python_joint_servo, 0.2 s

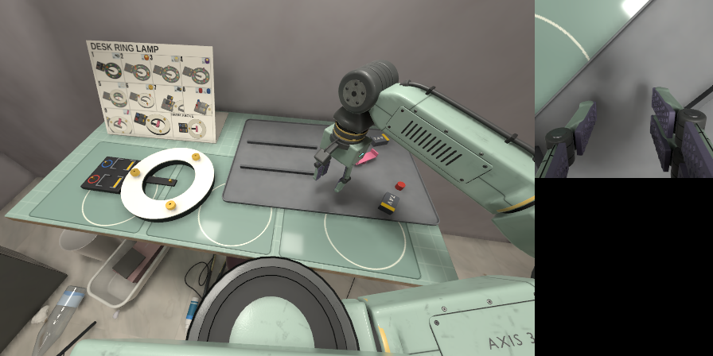R joints 88 100 -73 126 109 -98 89, 563 -144 90, 0 1 -100, 75 67 0, 48. Torso joints 585. Base. Head 3 52. Camera 231 3 508, 62 3 -79, 5 -100 0
arm.servo_j([1.536, 1.742, -1.268, 2.195, 1.897, -1.708, 1.550])
arm.gripper.move(0.048)
torso.move(0.585)
base.move(0.000, 0.000, 0.000)
head.move(0.046, 0.907)

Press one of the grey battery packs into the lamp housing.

arm.servo_j([1.648, 1.731, -1.287, 2.130, 1.860, -1.724, 1.289])
head.move(0.049, 0.906)
